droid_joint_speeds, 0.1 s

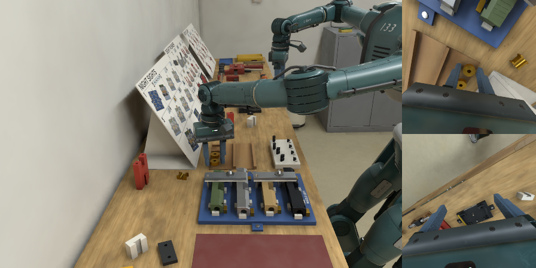R joints 115 72 -118 117 -85 83 -129, 390 -330 123, 0 0 -100, 15 99 0, 110. L joints 83 26 -98 67 -92 78 154, 570 171 17, 0 0 -100, 92 39 0, 37. Torso joints 411. Base. Camera 387 1065 510, 22 -89 -41, -98 -21 -6

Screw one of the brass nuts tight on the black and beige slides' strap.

[0.00, 0.00, 0.00, 0.00, 0.00, 0.00, 0.00, 0.00, 0.00, 0.00, 0.00, 0.00, 0.00, 0.00, 0.00, 1.00, 0.000, 0.000, 0.000, 0.00]
